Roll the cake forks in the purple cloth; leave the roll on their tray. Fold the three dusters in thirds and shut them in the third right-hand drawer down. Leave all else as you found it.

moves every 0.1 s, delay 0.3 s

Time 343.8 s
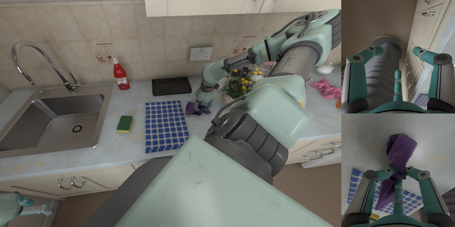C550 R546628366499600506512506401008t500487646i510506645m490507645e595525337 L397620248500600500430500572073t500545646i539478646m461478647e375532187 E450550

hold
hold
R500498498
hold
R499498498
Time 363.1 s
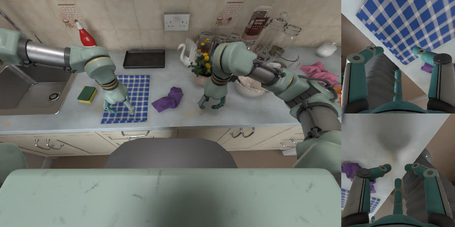C560 R545614328500600500500500400032t500476646i521512646m479512646e608573306 L450616325500600500510500600066t500541647i536480646m464479647e390528302 E500560

R462501501t500494503e465505517 L489498501t500494498i492504497m508505497
R462501501 L489498501t500497500i497501500m503502500
R462501501 L489499501t500497501i497502501m503502501
R462501502 L489499501t500498501m501501501
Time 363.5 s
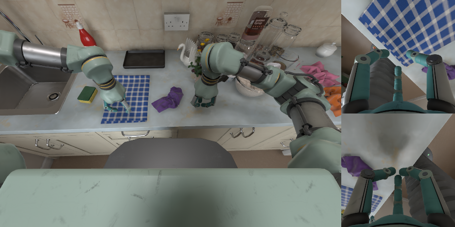C560 R534615329500600500500500400014t500483644i512507643m487507643e598573312 L447616326500600500510500600042t500528646i526485646m475485647e388528300 E500560

R462501502 L490499500t500496499i495503498m506503498
R463501502e463505510 L490498500t500487495i484509493m516509493
R463502501501501501500 L490498500t500501500i499500500m500500501
R464505502501503500500 L490498501m495497502
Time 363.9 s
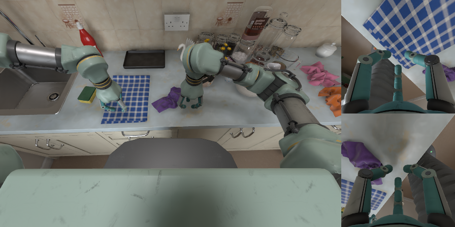C560 R519616330500600500500500400029t500477647i519511646m480511646e585574317 L443617327500600500510500600033t500524646i522488646m479488646e385528298 E500560

R465508503501505500500 L490498501
R466511503500507500500 L490498501t500502501
R466513504500508501500e465514499 L490499501
R467514504500509501500e465516497 L490499501
